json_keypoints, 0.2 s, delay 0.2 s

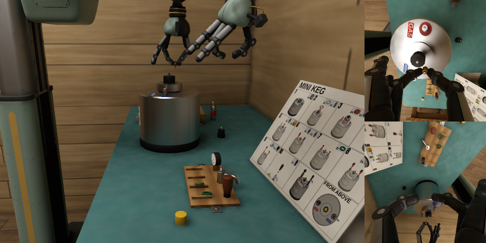R 526 -289 341, -13 28 -95, -91 -41 1, 23, tips 0 -21 129, 23 102 129, 0 19 131, -23 103 129. L 408 26 312, -4 0 -100, 100 -4 -4, 6, tips 0 12 145, 23 -81 144, 0 -12 146, -23 -78 145. Base. Camera 355 -1030 388, 7 96 -28, 100 -7 0
{"right": {"points": [541.6, -323.4, 455.2, 545.3, -280.7, 341.1, 506.3, -298.0, 341.4], "thumb": [0.0, -21.1, 129.3], "index": [23.0, 102.3, 129.5], "middle": [0.0, 19.3, 131.1], "ring": [-23.0, 102.7, 129.2]}, "left": {"points": [413.1, 26.4, 431.5, 421.1, 25.7, 311.0, 395.1, 26.6, 312.1], "thumb": [0.0, 12.0, 144.9], "index": [23.0, -81.3, 144.0], "middle": [0.0, -11.7, 146.3], "ring": [-23.0, -78.2, 145.3]}, "base": [0.0, 0.0, 0.000]}

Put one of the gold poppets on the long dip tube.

{"right": {"points": [541.9, -323.5, 455.0, 545.6, -280.8, 340.9, 506.6, -298.1, 341.1], "thumb": [0.0, -21.3, 129.4], "index": [23.0, 102.6, 129.6], "middle": [0.0, 19.7, 131.0], "ring": [-23.0, 102.1, 130.1]}, "left": {"points": [378.3, -44.5, 423.4, 382.1, -46.3, 303.1, 362.1, -46.2, 304.1], "thumb": [0.0, 1.6, 140.8], "index": [23.0, -81.0, 144.2], "middle": [0.0, 3.9, 139.1], "ring": [-23.0, -78.6, 145.2]}, "base": [-0.1, -0.1, 0.000]}
